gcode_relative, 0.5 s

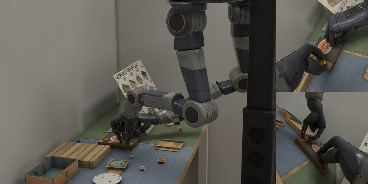R 460 40 26, 40 52 -75, 47 59 66, 0, tips 15 50 121, 25 52 126, 7 54 127, -10 41 61, -22 40 56. L 424 123 39, 0 1 -100, -96 27 0, 16, tips 16 -32 124, 24 -63 126, 6 -63 125, -10 -43 56, -22 -42 51. Base. Camera -708 1488 678, 60 -77 -24, -79 -61 -2

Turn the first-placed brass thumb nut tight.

T2 G91 G1 X0.5 Y0.1 Z-1.3 A0.1 B0.2 C17.2 S20.4
T2 M100 (thumb) 3.3 25.2 8.2
T2 M100 (index) 2.3 -15.0 3.9
T2 M100 (middle) 0.0 -14.6 5.2
